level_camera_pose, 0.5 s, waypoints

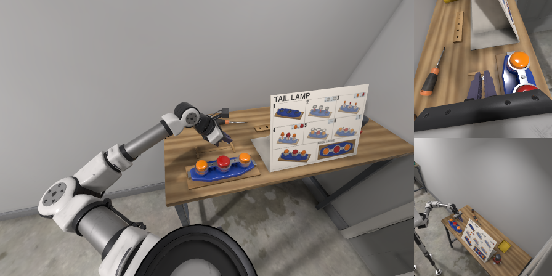R 87 439 427, 67 71 22, 31 1 -95, 8. Base. Camera 534, 0 71 70, 100 0 0
R522610357567571522531501405008 B500500500

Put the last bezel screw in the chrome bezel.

R504607339567571522531501405000
